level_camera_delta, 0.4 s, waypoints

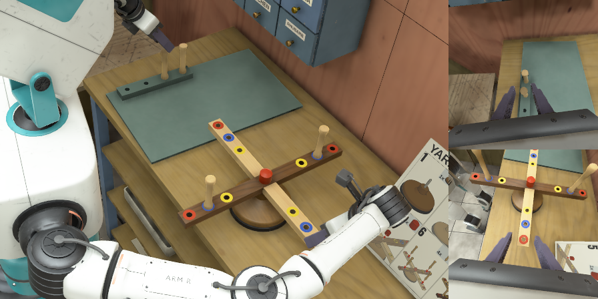R 287 1063 764, -24 89 38, 85 0 53, 62. L -98 1044 1383, 42 83 37, 66 0 -75, 44. Base. Camera 2002, 5 73 68, 100 -7 0

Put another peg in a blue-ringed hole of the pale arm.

R502544504499499500500 L499566501 B500500500
